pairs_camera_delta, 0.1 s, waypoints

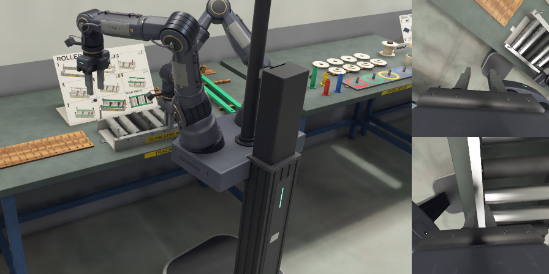R -150 -50 1932, -6 87 49, -54 -45 71, 17. L -365 -161 1558, -6 87 49, 46 -42 78, 43. Base. Camera 981, 6 -87 -49

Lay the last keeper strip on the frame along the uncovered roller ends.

R: position x=+0 y=+0 z=+0 rotation rx=-0.3 ry=+0.2 rz=-0.5 grip=+9 | L: position x=+0 y=+0 z=+0 rotation rx=+0.1 ry=+0.0 rz=+0.5 | base forward=+0 left=+0 turn_left=+0.0
